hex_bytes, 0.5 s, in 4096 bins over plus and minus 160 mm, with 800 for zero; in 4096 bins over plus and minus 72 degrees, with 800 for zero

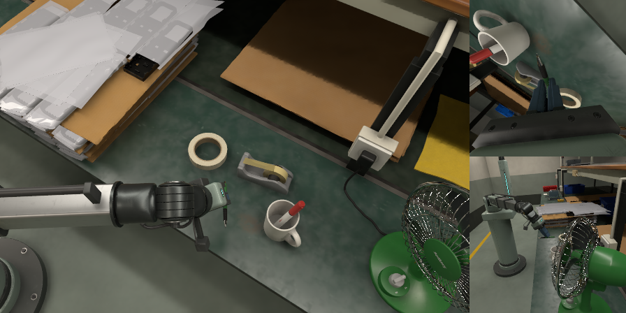R -6 787 334, 38 84 38, -87 47 -17, 9. Camera 909, 3 87 50, 100 -3 0

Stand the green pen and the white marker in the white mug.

91E45071D7C292A3EEFFF
